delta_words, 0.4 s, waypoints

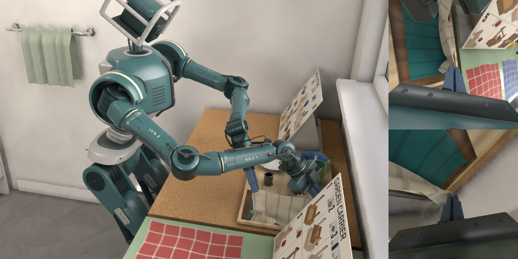R 402 761 1035, 63 76 -17, 61 -34 71, 3. L 200 757 1089, 26 76 -60, -53 -41 -75, 2. Base. Camera 1616, 0 45 90, 100 0 0

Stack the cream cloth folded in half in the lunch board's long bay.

R right 10 down 40 away 45 tipaway 2 ccw 2 tipright 2 open 3 L right 11 down 44 away 47 tipaway 3 ccw 2 tipright 1 close 2 B500500500
